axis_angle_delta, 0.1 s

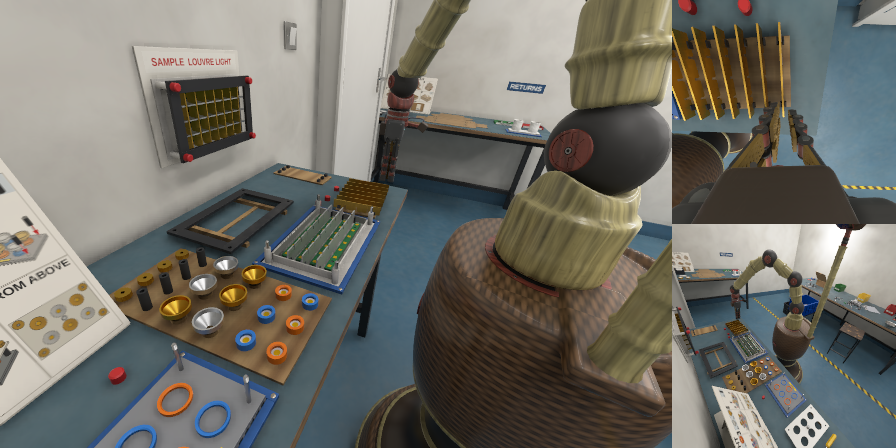R 453 -380 68, 0 1 -100, 24 -97 -1, 13. Base. Camera 150 530 412, 41 -76 -50, -86 -50 7

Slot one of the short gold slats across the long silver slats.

position: 0.0 0.1 -0.3; rotation: -0.86 -0.32 -0.40 0.5
base: 0.0 0.0 0.0
